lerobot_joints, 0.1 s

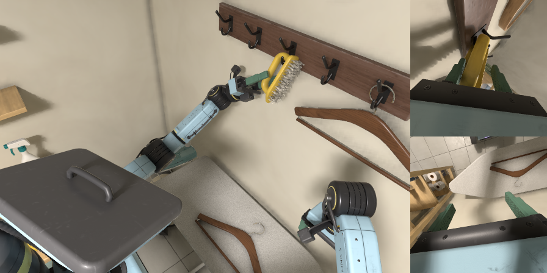R joints 113 39 -81 82 -74 115 -132, 466 -239 1379, 0 0 -100, 0 100 0, 110. L joints 82 19 -27 47 -34 45 -37, 671 168 1593, 37 -71 59, -85 -2 52, 56. Torso joints 444. Camera 53 -340 2048, 43 60 -67, 80 -60 -2
{"right_j1.pos": 113.2, "right_j2.pos": 38.6, "right_j3.pos": -81.1, "right_j4.pos": 81.6, "right_j5.pos": -74.1, "right_j6.pos": 115.2, "right_j7.pos": -132.0, "right_grip.pos": 100, "left_j1.pos": 82.2, "left_j2.pos": 18.6, "left_j3.pos": -26.7, "left_j4.pos": 47.3, "left_j5.pos": -34.2, "left_j6.pos": 45.4, "left_j7.pos": -36.7, "left_grip.pos": 51, "t1.pos": 444.3}

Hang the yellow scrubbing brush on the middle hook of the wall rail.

{"right_j1.pos": 113.2, "right_j2.pos": 38.6, "right_j3.pos": -81.1, "right_j4.pos": 81.6, "right_j5.pos": -74.1, "right_j6.pos": 115.2, "right_j7.pos": -132.0, "right_grip.pos": 100, "left_j1.pos": 82.1, "left_j2.pos": 18.7, "left_j3.pos": -26.7, "left_j4.pos": 47.5, "left_j5.pos": -34.2, "left_j6.pos": 45.2, "left_j7.pos": -36.6, "left_grip.pos": 51, "t1.pos": 444.4}
